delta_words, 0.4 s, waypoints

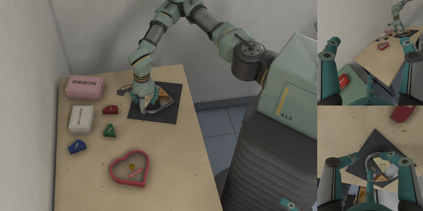R -72 1074 887, 0 100 0, 4 0 100, 56, tips 0 -36 147, 31 18 146, -31 18 146. L 261 853 303, -84 7 54, 53 -12 84, 142, tips 0 82 147, 71 -41 147, -71 -41 147. Base. Camera 1139, -1 77 63, 100 1 0

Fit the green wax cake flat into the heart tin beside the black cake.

R left 128 down 8 near 93 tipaway 0 open 1t500500500i500500500m500500500 L left 1 down 1 tipaway 0 B500500500
